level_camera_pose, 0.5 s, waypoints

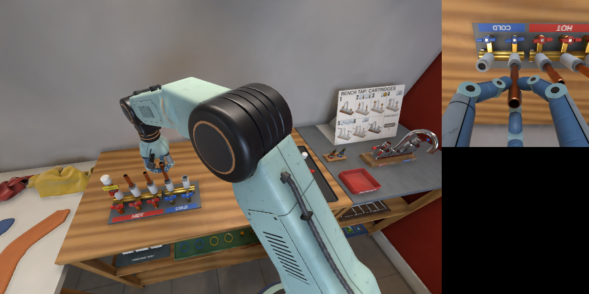R -215 501 391, 0 100 -3, -95 1 32, 7, tips 0 -14 146, 9 6 146, -9 5 145. Base. Head -11 45. Camera 1561, 0 71 71, 100 0 0
R446625348500600497405501532007t500500500i500500500m500500500 B500500500 E500500

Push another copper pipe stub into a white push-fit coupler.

R446628348500600496405501532040t501533475i462475459m534479465
